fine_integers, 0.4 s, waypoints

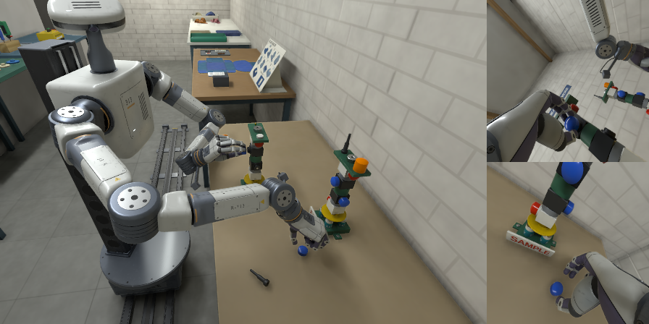R 723 -286 49, 0 0 -100, 100 -1 0, 44, tips 15 17 124, 23 77 126, 6 76 125, -10 40 66, -22 40 59. L 500 -40 192, 97 26 1, -12 49 -86, 22, tips 14 -27 124, 23 -64 125, 6 -63 125, -10 -43 56, -22 -41 51. Base. Camera 576 -763 669, -8 81 -59, 99 11 3
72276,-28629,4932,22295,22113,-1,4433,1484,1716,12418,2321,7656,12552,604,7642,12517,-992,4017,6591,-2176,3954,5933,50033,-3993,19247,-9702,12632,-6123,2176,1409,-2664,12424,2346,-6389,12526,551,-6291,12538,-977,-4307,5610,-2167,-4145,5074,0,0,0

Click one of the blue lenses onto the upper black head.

72269,-28621,4935,22293,22118,1,4406,1485,1695,12418,2319,7667,12552,601,7647,12513,-945,3976,6545,-2150,3955,5915,50889,-3781,19400,-9574,12267,-6122,710,1674,-4800,11780,2175,-5236,12152,530,-5258,12038,-988,-4329,5603,-2089,-4068,5116,-2,-7,-3
